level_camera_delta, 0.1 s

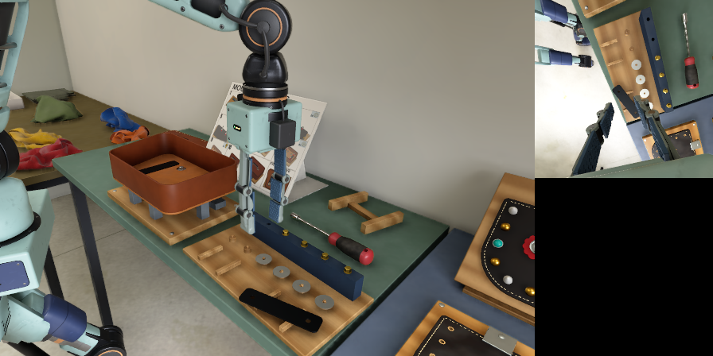R -3 293 503, -1 100 0, 78 1 63, 46. Base. Camera 477, 1 41 91, 100 -2 0

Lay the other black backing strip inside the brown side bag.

R522518471499486499500 B500500500
